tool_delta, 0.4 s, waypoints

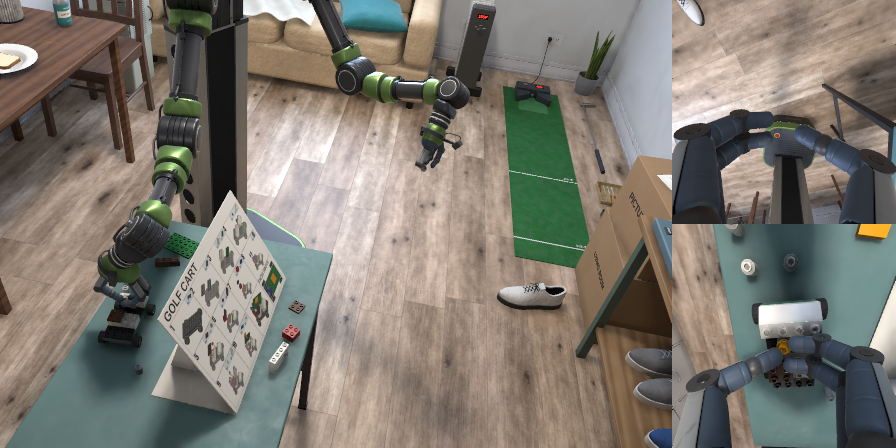R -390 1078 934, -2 100 0, 100 2 -7, 2, tips 0 -10 129, 12 13 131, -12 6 130. L 371 980 1452, 0 100 0, -58 0 -82, 20, tips 0 19 129, 12 -18 131, -12 -18 131. Base. Camera 1142, 7 64 76, 99 -10 0

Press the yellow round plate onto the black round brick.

R501500506500500500498t500503499i500495497m500500500 L500500500500500500501t500500500i500500500m500500500
